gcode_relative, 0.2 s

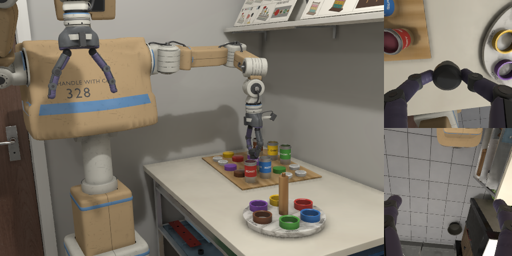R 394 -113 469, 0 0 -100, 0 100 0, 126, tips 0 -74 146, 0 74 147. L 213 526 167, 0 0 -100, 98 -21 0, 33, tips 0 24 145, 0 -25 146. Base. Camera 1365 -340 568, -86 46 -21, 48 88 -4

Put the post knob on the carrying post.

T2 G91 G1 X44.4 Y-11.5 Z7.2 A-0.2 B0.1 C-4.8 S18.1
